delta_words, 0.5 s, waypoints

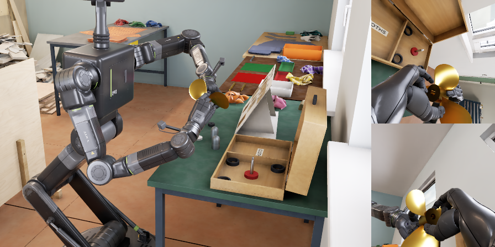R 81 487 1496, 28 0 96, 36 -93 -10, 20, tips 15 23 125, 14 70 125, 6 45 62, -10 43 56, -22 42 51. L 97 488 1532, -42 -4 -91, -70 -63 35, 39, tips 15 -10 124, 15 -84 125, 6 -43 74, -10 -40 66, -22 -39 60. Base. Camera 1556, 1 36 93, 100 -2 0

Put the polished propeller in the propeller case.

R up 1 tipaway 0 close 15t505539485i506468487m500499501r500500500l501499501 L left 1 near 1 tipaway 0 close 8t500494500i500505500m500500500r500500499l500500500 B500500500
